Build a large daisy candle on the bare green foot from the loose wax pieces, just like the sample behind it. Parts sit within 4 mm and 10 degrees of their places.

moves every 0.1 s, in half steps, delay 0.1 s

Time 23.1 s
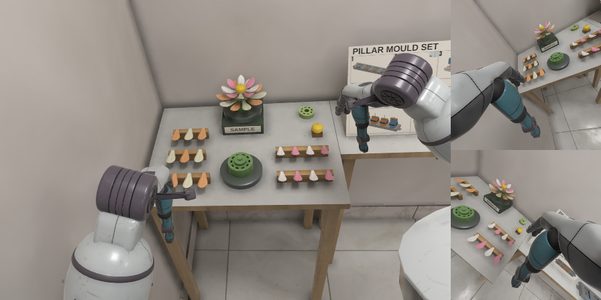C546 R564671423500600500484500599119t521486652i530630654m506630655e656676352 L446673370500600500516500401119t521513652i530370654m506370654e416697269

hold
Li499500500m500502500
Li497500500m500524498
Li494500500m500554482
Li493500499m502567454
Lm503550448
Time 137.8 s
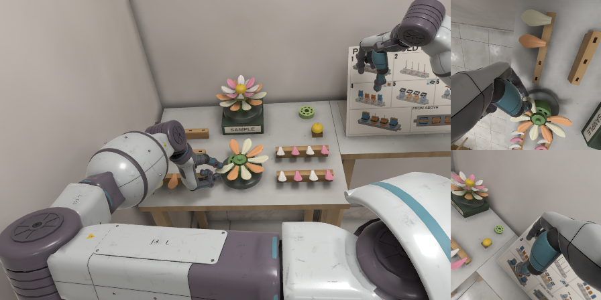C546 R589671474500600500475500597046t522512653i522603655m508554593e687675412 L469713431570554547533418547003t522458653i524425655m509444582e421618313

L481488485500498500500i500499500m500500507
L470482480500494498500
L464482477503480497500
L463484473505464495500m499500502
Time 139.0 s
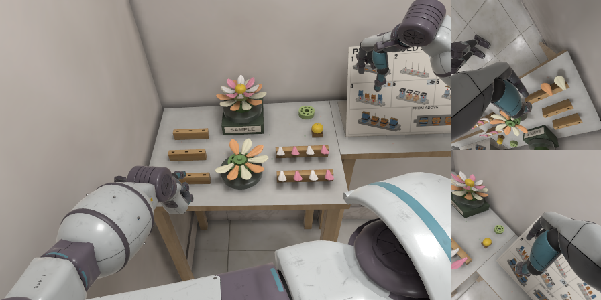C546 R589671474500600500475500597046t522512653i522603655m508554593e687675412 L443707416511537592487408538005t521460653i524424655m508446593e421615276

L461538492504482501500
L480540505502490500500
L493532511
L500522508
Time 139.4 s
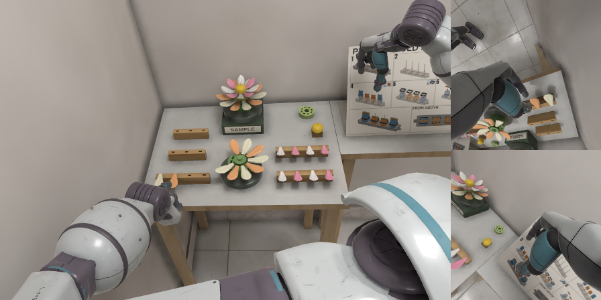C546 R589671474500600500475500597046t522512653i522603655m508554593e687675412 L433715414496533594482407532005t521460653i524424655m508446593e421616276

L501510504
hold
hold
hold
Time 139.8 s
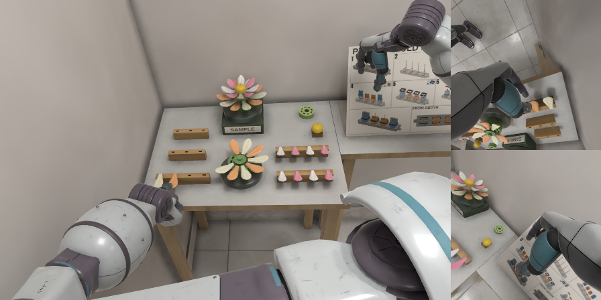C546 R589670474500600500475500597046t522512653i522603655m508554593e687675412 L433717415496534594482407532005t521460653i524424655m508446593e420617277

hold
L499502506
L499506512
L499508520
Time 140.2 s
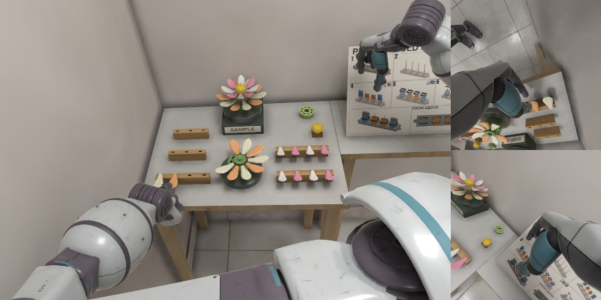C546 R589670474500600500475500597046t522512653i522603655m508554593e687675412 L433717416496534594482407532005t521460653i524424655m508446593e420617278

L500510525
L500510525e496500532
L499508522e497498528
L500502518
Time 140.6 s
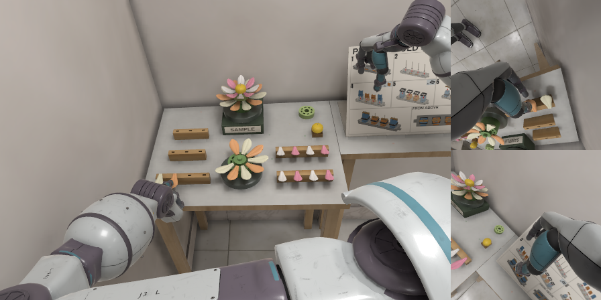C546 R589671474500600500475500597046t522512653i522603655m508554593e687675412 L433719421496534594482407533005t521460653i524424655m508446593e420618283

L500502508
L500502502t500497500i500504500
hold
Li500504500
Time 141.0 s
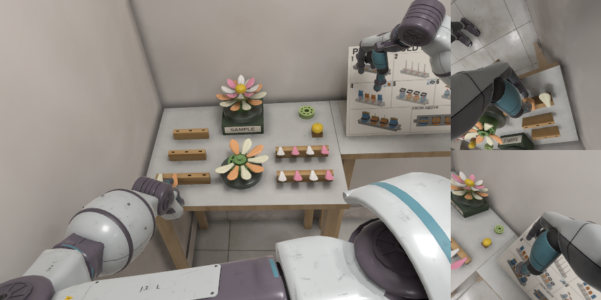C546 R589670474500600500475500597046t522512653i522603655m508554593e687675412 L433720422496534594482407532002t521458653i524426655m508446593e419618286

Lt500497500i500504500
Li500504500
Lt500497500i500504500
Lt500497500i500505500
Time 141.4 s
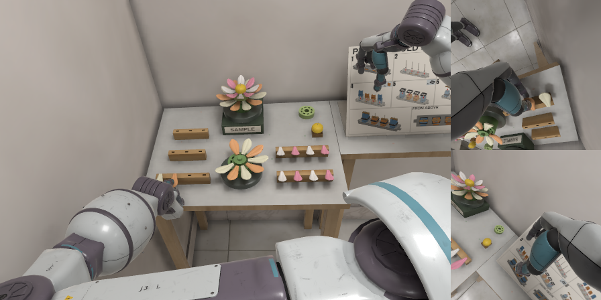C546 R589671474500600500475500597046t522512653i522603655m508554593e687675412 L433720423496534594482407532000t521455653i524430655m508446593e419618286

hold
Lt500499500i500502499
Lt501495498i501506497m501500497
Lt502490497i502510496m501501496
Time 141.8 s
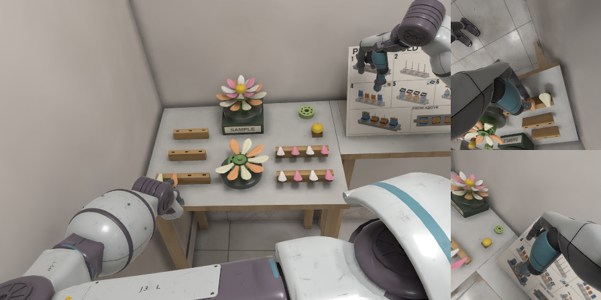C546 R589670474500600500475500597046t522512653i522603655m508554593e687675412 L433719422496534594482407532000t521455653i525432655m508446593e419618286

Lt502489496
L500498500t501490497i502510497m500500496
L500494500m500500496
L500486500m500500496
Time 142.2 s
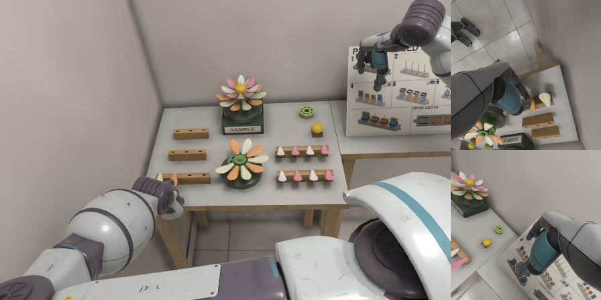C546 R589671474500600500475500597046t522512653i522603655m508554593e687675412 L433719423496534594482407532000t521453652i525433655m509446588e419618286

L501476502i501510496m500500496
L510462509500506500500
L525450516500516500500m500500496
L541446526498530500500
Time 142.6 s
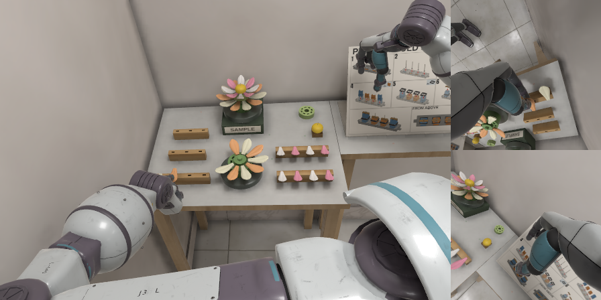C546 R589670474500600500475500597046t522512653i522603655m508554593e687675412 L436711424501534594484407533000t521453652i525433654m509446583e420616284

L551450535498544501500m500500497
L547466536498552501500
L536482531498558500500m500499498
L532492530500562500500
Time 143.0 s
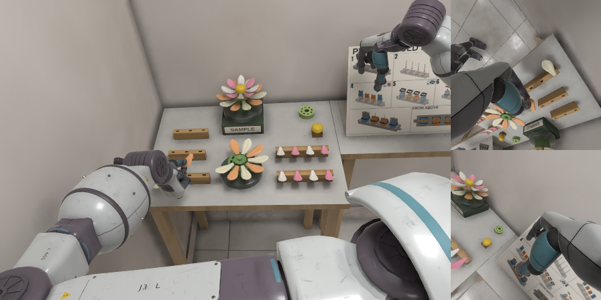C546 R589671474500600500475500597046t522512653i522603655m508554593e687675412 L446704430529536589496408539000t521453652i525433654m509446580e419616288

L530498530500568500500
L531502532500572500500e503506581
L533502535500576502500e507506598
L536500540500580502500e514510612
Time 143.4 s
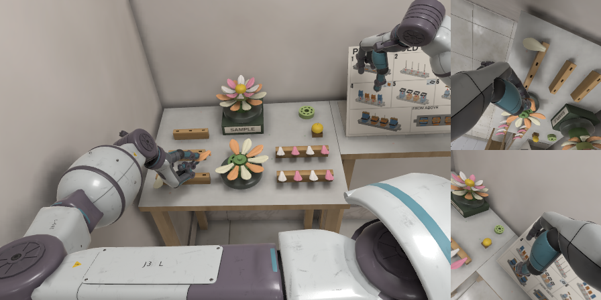C546 R589670474500600500475500597046t522512653i522603655m508554593e687675412 L454703436568536564515408536000t521453652i525433654m509445579e419617301

L538504538500580502500e522516621
L537506536500572502500e527514616
L530514528500556502500
L522520518500538502500
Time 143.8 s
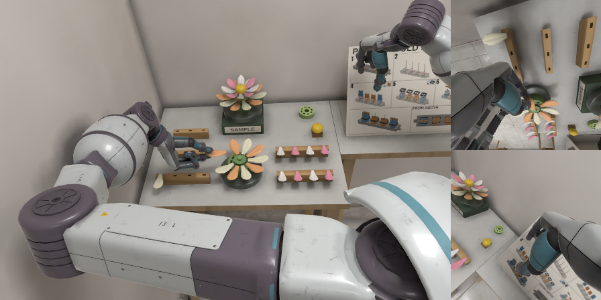C546 R589671474500600500475500597046t522512653i522603655m508554593e687675412 L463705442592538514534409522000t521453652i525433654m509445579e425621330

L512516509501522502500
L503512503
L500508500
L500502500500500500500
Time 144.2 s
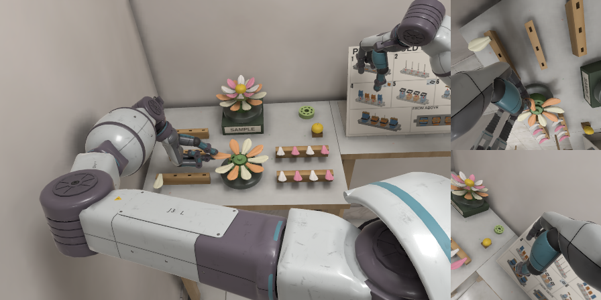C546 R589670474500600500475500597046t522512653i522603655m508554593e687675412 L465708443592538506537409518000t521453652i525433654m509445579e426622335

hold
hold
hold
hold
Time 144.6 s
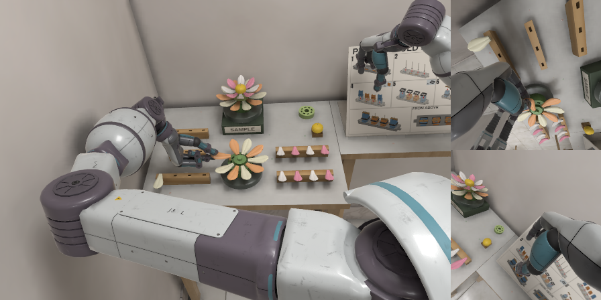C546 R589671474500600500475500597046t522512653i522603655m508554593e687675412 L465708443592538505537409518000t521453652i525433654m509445579e427622336

hold
L500506500498498501500
L502510500496498501500
L502512500496498501500
L502510500
L500508498
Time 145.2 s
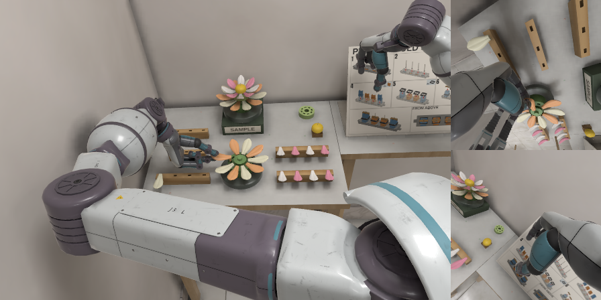C546 R589671474500600500475500597046t522512653i522603655m508554593e687675412 L465710443592539506537409520000t521453652i525433654m509445579e427623337

L500506498
hold
L500502500
L502502500500500502500t502490497m500499499
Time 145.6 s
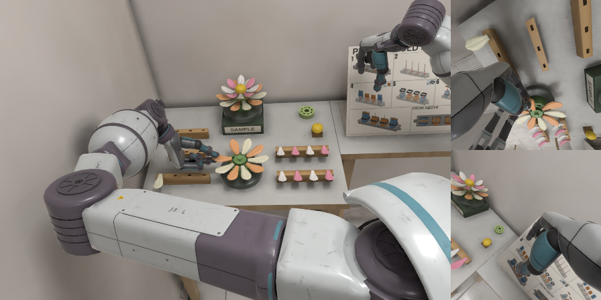C546 R589670474500600500475500597046t522512653i522603655m508554593e687675412 L465711443592539506537410521000t521453652i525433654m509445579e427623337

L502502500499500506500
L502500500500500508500
L502500500502500509500
L500502500501500506500
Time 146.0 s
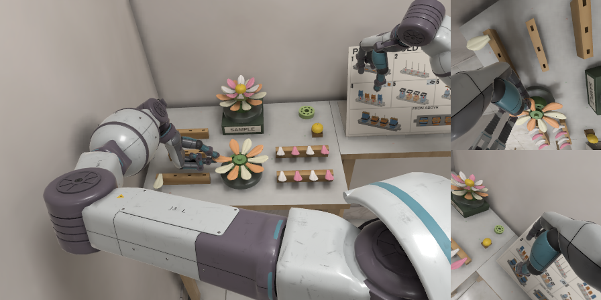C546 R589671474500600500475500597046t522512653i522603655m508554593e687675412 L466711443590542506540411521000t521453652i525433654m509444578e427623337

L500500500
hold
hold
hold
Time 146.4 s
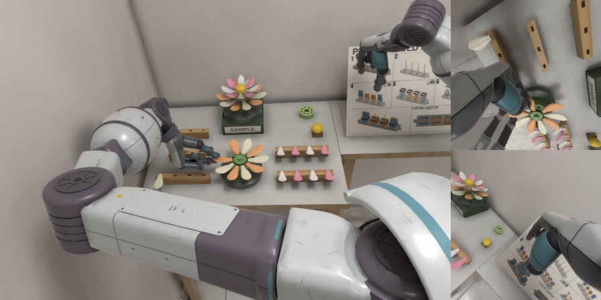C546 R589671474500600500475500597046t522512653i522603655m508554593e687675412 L466712443589545506543412521000t521453652i525433654m509444578e427622337

L500502500501500504500
L500504500501500506500
L500504500500500508500
L500506500500500510500
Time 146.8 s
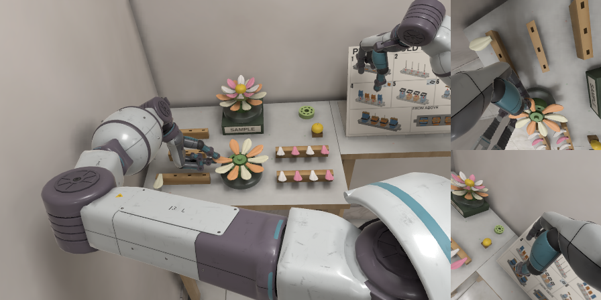C546 R589670474500600500475500597046t522512653i522603655m508554593e687675412 L466712443588548506546413521000t521453652i525433654m509444578e427622337

L500506500500500510500
L500504498500500508500t502492498i501507498
Lt500497499i500502499
L500502500t500501500i500500499
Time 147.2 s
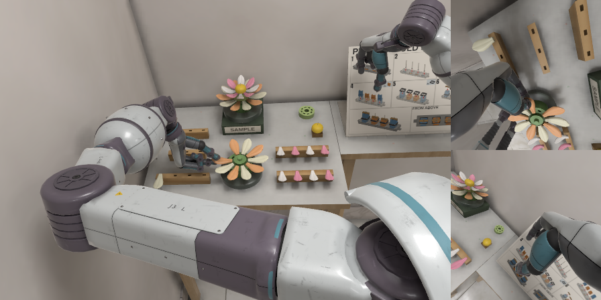C546 R589671474500600500475500597046t522512653i522603655m508554593e687675412 L465713443585553506551416520000t521453652i525432655m509444578e427620337

Li500500499
Lt500501500
Lt501501500i500499500
Lt501503500i500497500
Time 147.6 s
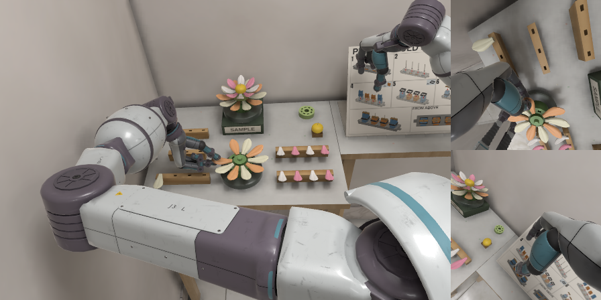C546 R589671474500600500475500597046t522512653i522603655m508554593e687675412 L465714443585553506551417521000t521455653i525431654m509444578e427621337

Lt501506500i499493500m500502503
Lt500506500m500501505
Lt500503501i499495501m500501510
L498500500
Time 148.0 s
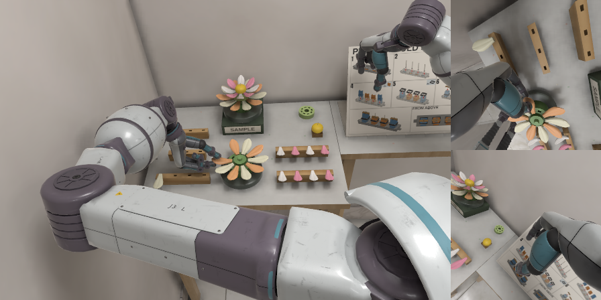C546 R589670474500600500475500597046t522512653i522603655m508554593e687675412 L465713443585553506551417521006t521461653i524425654m509445582e427620337

L494496499m500500504
L486492499t500499500m500500503
L474486498500498500500m500500503
L464484495502492499500e492488482
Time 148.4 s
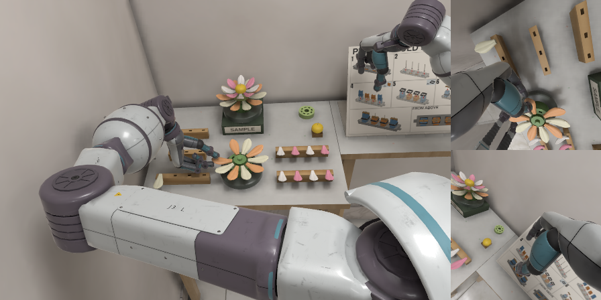C546 R589670474500600500475500597046t522512653i522603655m508554593e687675412 L463712442584553506551417521006t521461654i524423655m509446589e427620336

L462484487503476497500m499500503
L466486479503458495500
L469490468505440495500
L474490465508428494500m500500501
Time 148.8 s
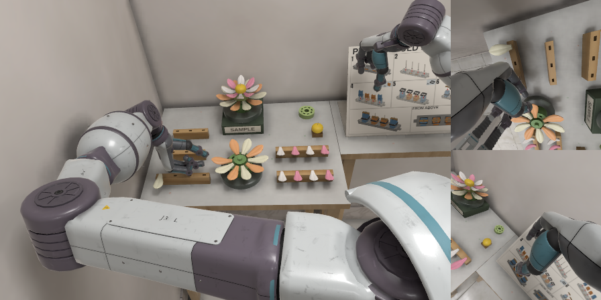C546 R589671474500600500475500597046t522512653i522603655m508554593e687675412 L456709440582551526543415530006t521460653i524423655m508446592e424618328

L477492461510422494500
L480492464510422494500
L483494467510426494500
L486494472511430497500
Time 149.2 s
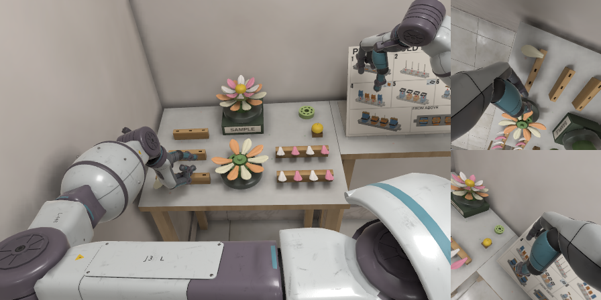C546 R589670474500600500475500597046t522512653i522603655m508554593e687675412 L449707434551544574516411542006t521460653i524423655m508446593e419617299

L480498471508436500500
L474500465508440500500
L467502459508440500500
L451506447508438500500
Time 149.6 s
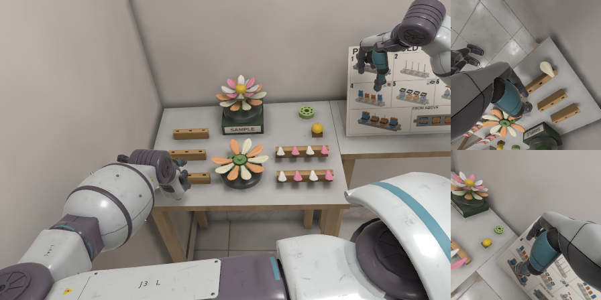C546 R589671474500600500475500597046t522512653i522603655m508554593e687675412 L442706427512538592497408538006t521460653i524423655m508446593e419616287

L437510439508438502500
L436518443507446504500
L446526458505456503500
L463538483504470501500
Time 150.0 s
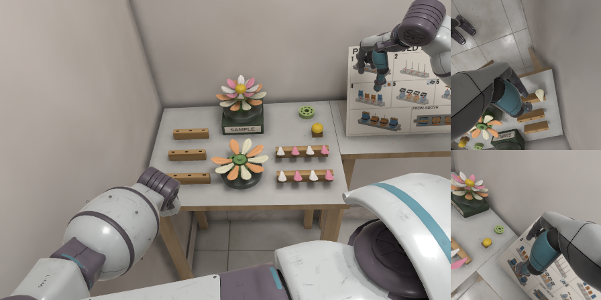C546 R589670474500600500475500597046t522512653i522603655m508554593e687675412 L428710415475532591485406529006t521460653i524423655m508446593e420616278

L477542501502484500500
L488536507
L496522507e497500520
hold
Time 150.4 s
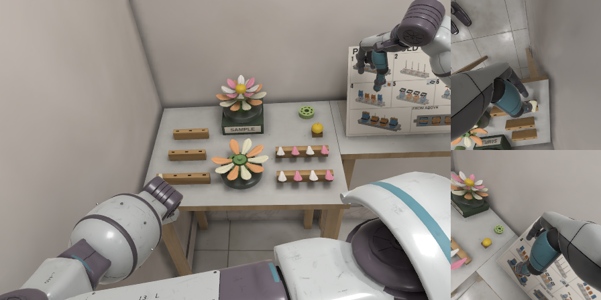C546 R589671474500600500475500597046t522512653i522603655m508554593e687675412 L424716416469531590483405527006t521460653i524423655m508446593e420618281

L500500500
L500502498
hold
hold
L499502506
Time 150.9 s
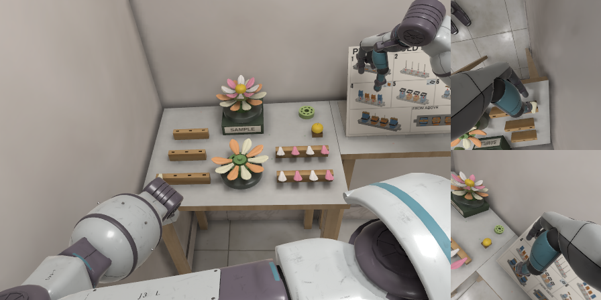C546 R589670474500600500475500597046t522512653i522603655m508554593e687675412 L424717416469531590484405527006t521460653i524423655m508446593e420617283

L497504512
L495508519500498500500
L492510525
L490510524
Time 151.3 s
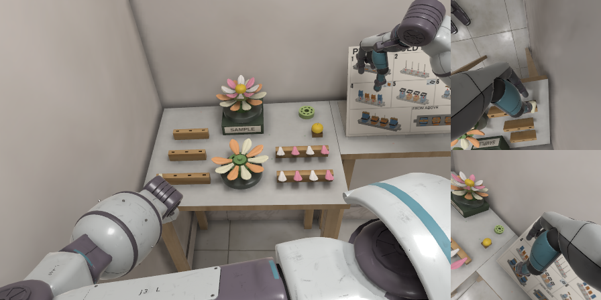C546 R589670474500600500475500597046t522512653i522603655m508554593e687675412 L424718418469531590483405527006t521460653i524423655m508446593e420618285

L493508521
L494506515
L498502508t500498500i500502500
L499502504t500494500i501505500
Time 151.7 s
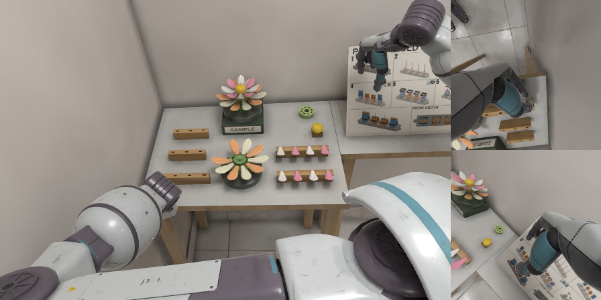C546 R589671474500600500475500597046t522512653i522603655m508554593e687675412 L422720423468531589483405527006t521460653i524423655m508446593e419619290

Li501506500
L500500500t500495500i501506500
Lt500495500i501506500
Lt500500499i501506500
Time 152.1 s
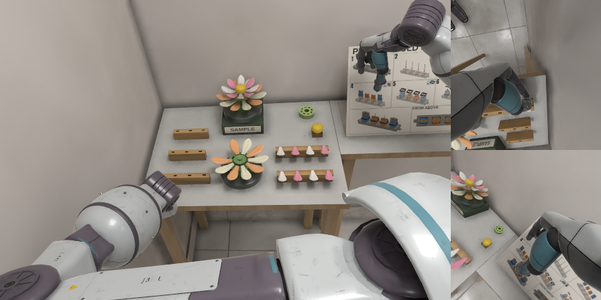C546 R589671474500600500475500597046t522512653i522603655m508554593e687675412 L422720423468531589483405527000t521455654i524429655m508446593e419619290

Lt500498499i500503499
L500498500t501493497i501506497m500500498
L500496500t501487496i501509496m500501496
L500488500i502510496
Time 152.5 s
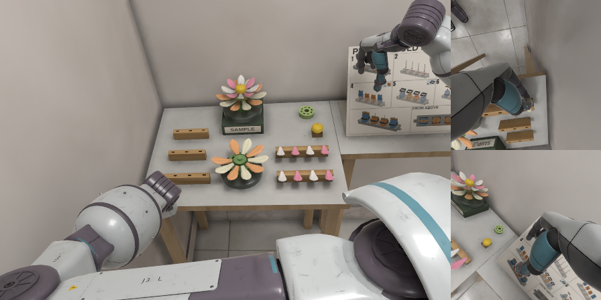C546 R589671474500600500475500597046t522512653i522603655m508554593e687675412 L422720424468531589483405527000t521454653i525432655m508446592e419619290

L502478500m500500496
L513468505500506502500m500500496
L525462514498514501500m500500496
L544462531498526500500t502489497m500500496
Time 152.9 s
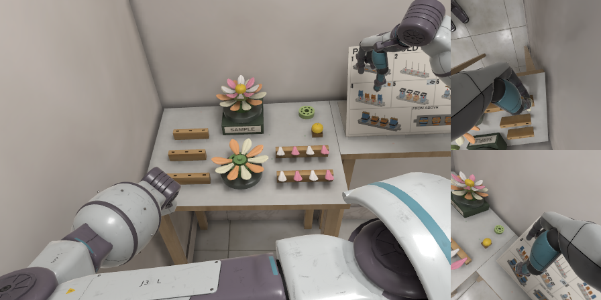C546 R589670474500600500475500597046t522512653i522603655m508554593e687675412 L423716424469531590484405528000t521453653i525433655m508446587e419618289

L563464544500536500500
L576466552500544500500m501500496e499488531
L579468554500548500500
L570472550500552500500t502490497m500500497
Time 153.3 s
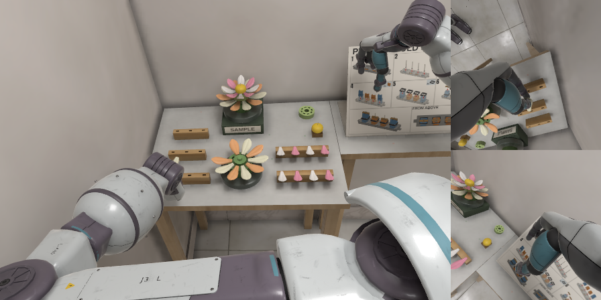C546 R589671474500600500475500597046t522512653i522603655m508554593e687675412 L436708432492533594492406532000t521452653i525432655m509446583e419616292

L558482541498556500500m500499498
L538488532500556500500
L523496524500554500500
L516500520498554500500m500499499
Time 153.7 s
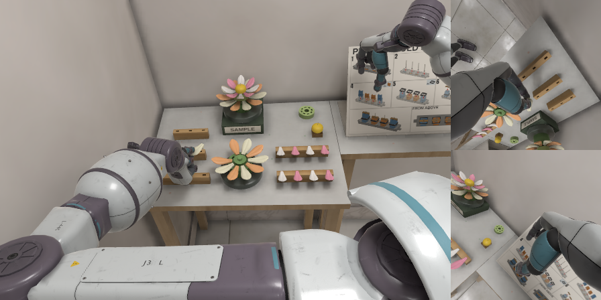C546 R589670474500600500475500597046t522512653i522603655m508554593e687675412 L451703442533533588507406533000t521452653i525432655m509445580e419615302

L517498523500560500500e505524540
L520500526500566500500e507536547
L520504528500572500500e512532569
L523500532502576500500
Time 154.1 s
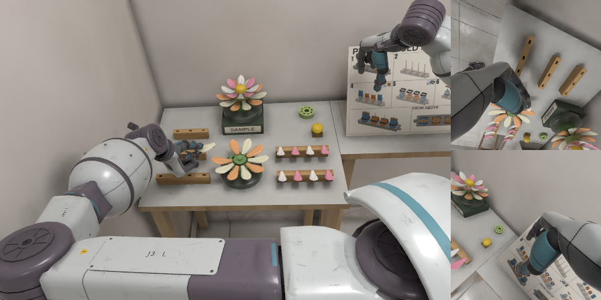C546 R589670474500600500475500597046t522512653i522603655m508554593e687675412 L456703445564534569519406529000t521452653i525432655m509445579e420620309

L526500535501578502500
L531504534501580502500
L533502535501578502500
L533504533501574502500e552512626
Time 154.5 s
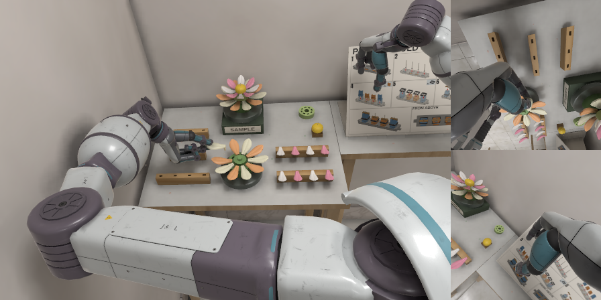C546 R589671474500600500475500597046t522512653i522603655m508554593e687675412 L463704451592534516533406511000t521452653i525432655m509445579e428626337

L528510528500562502500e551508609
L521516522500546502500
L514520512501528502500
L507514506501514502500
